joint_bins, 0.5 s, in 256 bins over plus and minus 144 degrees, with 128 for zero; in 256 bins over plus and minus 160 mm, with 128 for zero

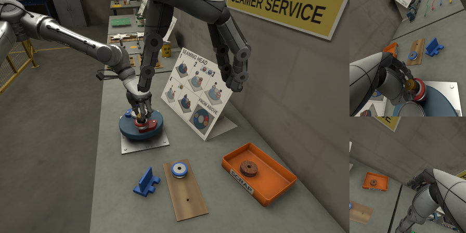R joints 120 28 -65 65 -99 97 -118, 602 115 1332, 0 0 -100, 100 0 0, 104, tips 9 -10 133, 25 112 135, 7 113 135, -11 113 131. L joints 49 113 -61 119 129 -38 -42, 474 494 1001, 1 -1 -100, -70 71 -1, 24, tips 15 -29 134, 27 -71 136, 5 -69 135, -11 -47 60. Torso joints 709. Camera 566 -137 1457, 5 80 -60, 100 -8 -2

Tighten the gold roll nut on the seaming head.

128 128 128 128 128 128 128 255 128 128 128 128 128 128 128 128 128 128 128 128 132 131 132 127 131 121 130 134 126 141 129 127 115 128 129 113 130 128 131 136 128
